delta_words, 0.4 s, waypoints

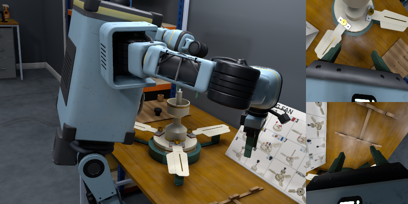R 349 463 908, 0 100 0, -49 0 -87, 74. L 189 440 1378, -16 96 -24, -84 -1 54, 88. Base. Camera 668, 2 34 94, 100 -6 0

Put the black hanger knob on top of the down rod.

R right 0 L left 5 down 44 away 82 tipaway 7 ccw 3 tipright 4 close 9 B500500500
